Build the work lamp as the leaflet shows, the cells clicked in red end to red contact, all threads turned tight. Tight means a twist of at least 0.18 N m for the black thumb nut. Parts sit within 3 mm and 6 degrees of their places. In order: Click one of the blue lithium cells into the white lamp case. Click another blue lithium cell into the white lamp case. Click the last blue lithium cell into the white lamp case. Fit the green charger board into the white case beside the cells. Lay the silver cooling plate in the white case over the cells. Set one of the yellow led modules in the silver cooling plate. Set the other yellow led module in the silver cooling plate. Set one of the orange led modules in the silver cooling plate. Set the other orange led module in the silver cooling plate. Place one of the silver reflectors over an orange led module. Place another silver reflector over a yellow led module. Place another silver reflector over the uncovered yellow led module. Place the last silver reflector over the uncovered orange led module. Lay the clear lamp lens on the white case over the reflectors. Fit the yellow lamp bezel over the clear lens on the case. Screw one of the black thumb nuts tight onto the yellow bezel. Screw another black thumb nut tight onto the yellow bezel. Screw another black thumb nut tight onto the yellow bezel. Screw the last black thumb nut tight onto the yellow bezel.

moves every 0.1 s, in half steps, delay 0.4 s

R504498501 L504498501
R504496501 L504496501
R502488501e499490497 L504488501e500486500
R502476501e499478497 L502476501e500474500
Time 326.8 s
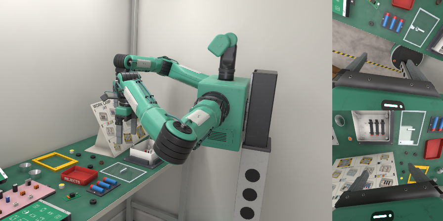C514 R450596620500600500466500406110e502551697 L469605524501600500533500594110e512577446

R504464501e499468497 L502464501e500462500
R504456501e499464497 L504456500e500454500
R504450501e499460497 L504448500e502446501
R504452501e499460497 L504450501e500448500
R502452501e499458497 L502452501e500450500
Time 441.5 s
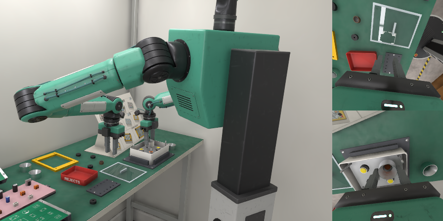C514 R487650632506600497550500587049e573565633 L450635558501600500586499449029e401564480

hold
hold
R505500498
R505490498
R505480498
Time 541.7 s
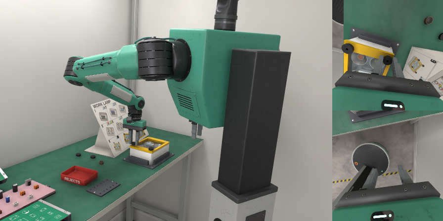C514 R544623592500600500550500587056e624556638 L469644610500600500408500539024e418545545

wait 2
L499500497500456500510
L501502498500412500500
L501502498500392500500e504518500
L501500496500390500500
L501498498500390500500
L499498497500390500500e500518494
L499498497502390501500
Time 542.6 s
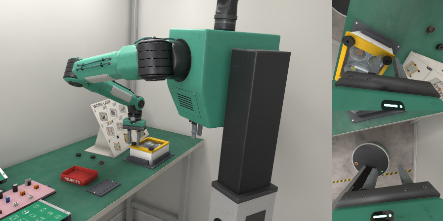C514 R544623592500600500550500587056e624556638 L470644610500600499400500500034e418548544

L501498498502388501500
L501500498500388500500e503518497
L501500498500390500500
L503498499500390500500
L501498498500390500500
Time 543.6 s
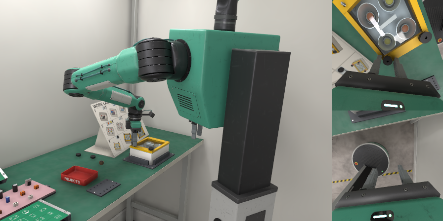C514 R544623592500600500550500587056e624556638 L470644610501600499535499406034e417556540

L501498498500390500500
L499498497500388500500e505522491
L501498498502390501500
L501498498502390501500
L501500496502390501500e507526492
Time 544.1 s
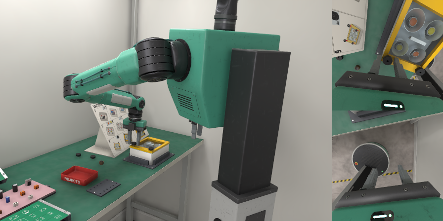C514 R544623592500600500550500587056e624556638 L470644610500600499599500489034e418563537

L499498497502390501500
L501498498502388501500
L501498498500390500500e512526492
L501498498500390500500
L501498498502390501500
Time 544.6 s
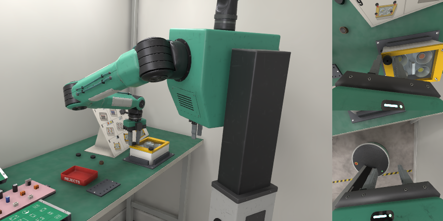C514 R544623592500600500550500587056e624556638 L470644610500600499562501578034e420569534

L501500498502398501500e512526492
L501498498500434500500
L501498498500474500500
hold
hold
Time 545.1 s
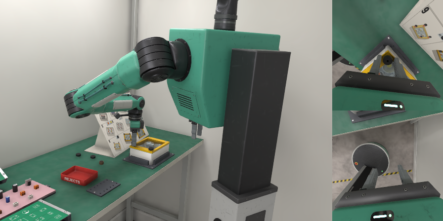C514 R544623592500600500550500587056e624556638 L470644610500600499467501595034e422577531

L501498498500546500466
L498498499500590500500
L498498499500608500500e490470515
L501498498500608500500
L501498498500608500500e492470516
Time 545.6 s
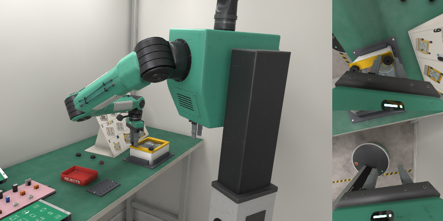C514 R544623592500600500550500587056e624556638 L470644610501600499452501588034e422576531

L501498498498608499500
L501498498498610499500
L501498498498610499500e495474513
L501498498498608499500
L501498498498608499500
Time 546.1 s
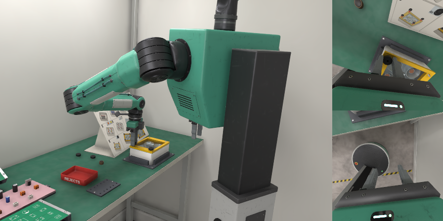C514 R544623592500600500550500587056e624556638 L470644610500600500546500589024e420569534

L501498498500610500500e498474516
L501498498500610500500
L501498498500610500500
L501498498500610500500
L501498498498608499500e501476515
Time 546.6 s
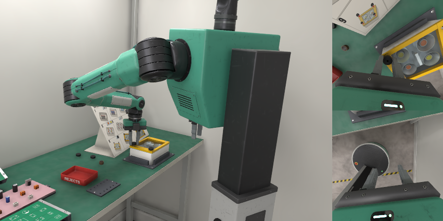C514 R544623592500600500550500587056e624556638 L470644610500600499599500510024e418562537

L501498498498608499500
L501498498500610500500
L501498498500610500500e502482511
L501498496498610499500
L501498496500610500500
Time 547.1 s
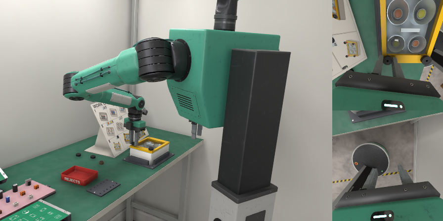C514 R544623592500600500550500587056e624556638 L469644610500600499563499422024e417557540

L501498496498610499500e504482512
L501498498498608499500
L501498498499610502500
L501498498499610502500e504482512
L501498498498610499500
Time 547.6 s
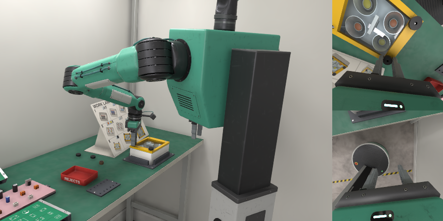C514 R544623592500600500550500587056e624556638 L470644610500600500468500405024e417552542

L501498498497608501500
L501498498499608502500
L501498498500602500500e505486510
L501498498500566500500
hold
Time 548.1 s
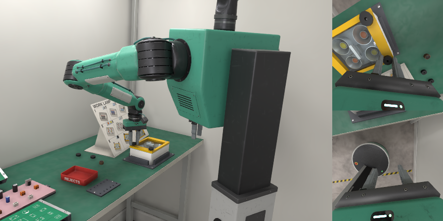C514 R544623592500600500550500587056e624556638 L470644610501600499403501475024e418548544

hold
hold
L499498497500458500510
L501498498500414500509
L501498498500396500500e501514496
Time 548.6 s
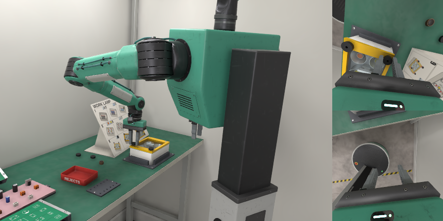C514 R544623592500600500550500587056e624556638 L470644610501600499406501533024e418545545

L500500496500396500500
L499498497502394501500
L499500497501394503500e501516496
L501498498500394500500
L501498498500394500500
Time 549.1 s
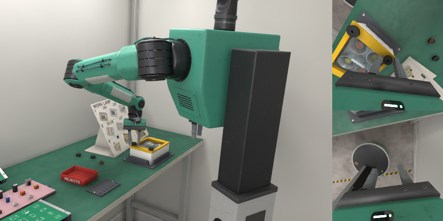C514 R544623592500600500550500587056e624556638 L470644610501600499403500476033e418548544

L499498497500394500500e500514494
L499498497500394500500
L501498498502396501500
L501500496502394501500
L501500496500394500500e504518495
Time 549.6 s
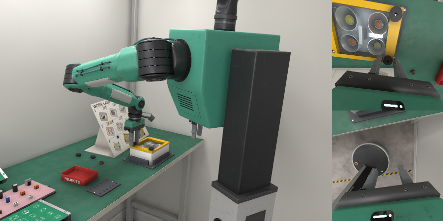C514 R544623592500600500550500587056e624556638 L470644610500600499465499406033e417552542

L501498498500394500500
L500496500500394500500
L501500498500396500500
L501498498502396501500e504518495
L501498496502394501500
